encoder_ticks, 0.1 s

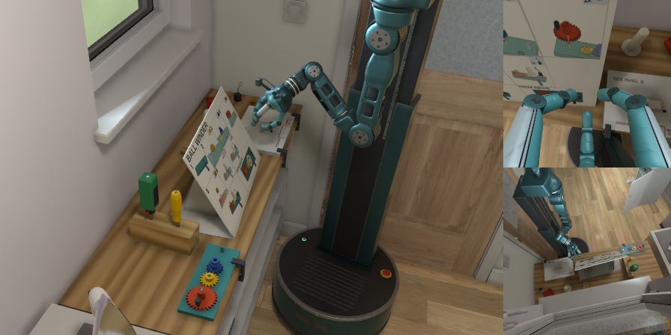R joints 90 -6 139 51 -89 109, 195 -336 975, 21 -51 -84, -96 8 -28, 37, tips 0 -27 152, 23 13 152, -24 14 152. Torso joints 704. Base. Camera 1575 328 1927, -72 -35 -60, -48 88 6
3075,1977,3630,2624,1031,3285,37,0,-27,152,23,13,152,-24,14,152,704,0,0,2048

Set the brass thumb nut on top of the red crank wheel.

3076,1979,3628,2625,1030,3284,38,0,-27,152,23,14,153,-24,13,152,704,0,0,1976
